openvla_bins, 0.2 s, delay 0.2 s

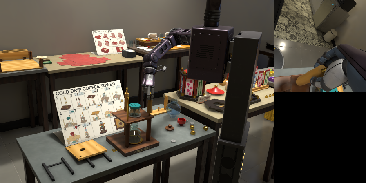R 68 29 1454, -4 94 33, -9 33 -94, 16, tips 13 24 104, 20 52 105, 5 53 105, -8 34 50, -17 34 45. Base. Camera 777, 3 -94 -33

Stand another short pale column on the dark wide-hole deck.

127 131 129 128 128 128 6 128 128 128 128 128 128 128 128 128 128 128 128 128 128 128 128 128 128
